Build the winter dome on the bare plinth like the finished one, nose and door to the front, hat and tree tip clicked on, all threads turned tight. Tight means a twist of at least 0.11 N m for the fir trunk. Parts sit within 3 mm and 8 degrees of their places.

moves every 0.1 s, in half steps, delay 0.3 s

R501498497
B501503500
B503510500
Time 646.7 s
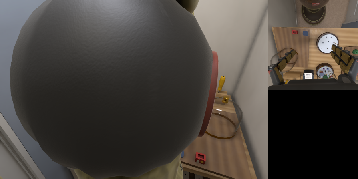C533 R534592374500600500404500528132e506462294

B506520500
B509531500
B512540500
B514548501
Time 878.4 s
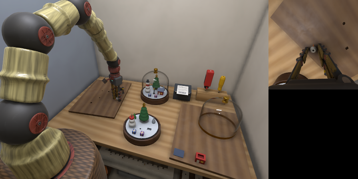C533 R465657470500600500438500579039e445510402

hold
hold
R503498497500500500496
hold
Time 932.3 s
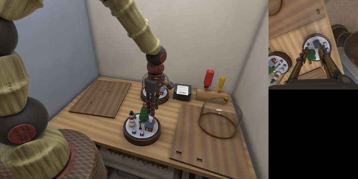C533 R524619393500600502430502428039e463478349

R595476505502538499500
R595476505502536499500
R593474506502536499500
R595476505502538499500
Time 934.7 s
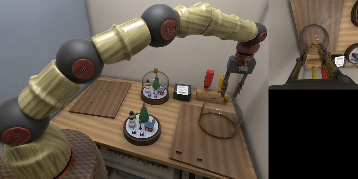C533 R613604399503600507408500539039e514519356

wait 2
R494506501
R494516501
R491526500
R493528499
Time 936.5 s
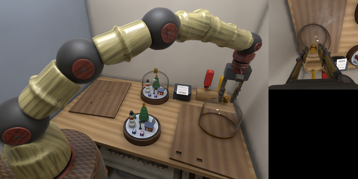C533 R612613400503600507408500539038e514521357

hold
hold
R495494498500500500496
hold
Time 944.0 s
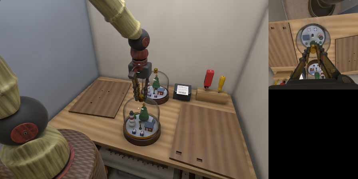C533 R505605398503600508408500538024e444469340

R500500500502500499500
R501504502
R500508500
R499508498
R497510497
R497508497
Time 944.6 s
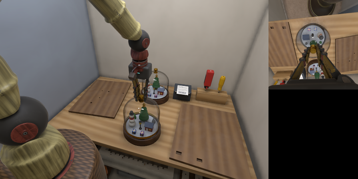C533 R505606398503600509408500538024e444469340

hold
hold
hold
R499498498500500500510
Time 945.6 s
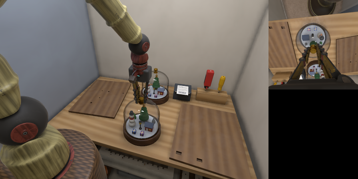C533 R505609398503600508408500538029e446470341

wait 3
R497482499
R497462497
R489438490
R477426479
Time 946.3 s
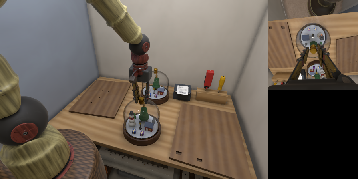C533 R505609398503600508408500538033e445470341

R462428465
R451444454500500500500
R455462459
R468476473
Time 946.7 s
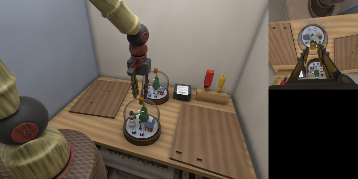C533 R502597395503600509408500538033e435465332

R485488487
hold
hold
hold
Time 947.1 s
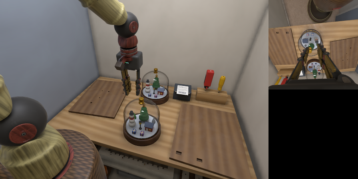C533 R494589388504599509408500538033e427463325

R498496496
hold
R498496496
R498496496
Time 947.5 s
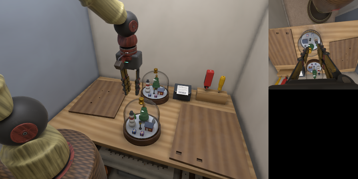C533 R494590388503600509408500538033e427463325

hold
hold
hold
hold
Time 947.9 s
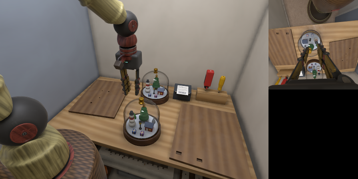C533 R494589388503600509408500538033e427463325

hold
hold
hold
hold
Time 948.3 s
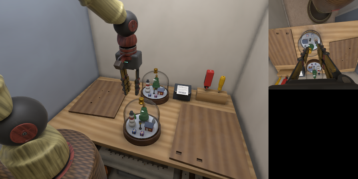C533 R494589388503600509408500538033e427463325

hold
hold
hold
hold
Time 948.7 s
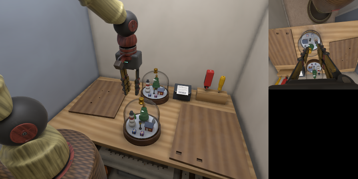C533 R494589388503600509408500538033e427463325

done
